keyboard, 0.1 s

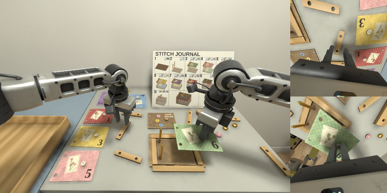R 193 339 264, 1 100 0, 68 0 73, 14. L -95 389 371, 0 100 0, -93 0 36, 32. Base. Head -10 36. Camera 453, 0 58 81, 100 0 0

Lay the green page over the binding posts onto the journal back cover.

R> a7 r2 w2 x14
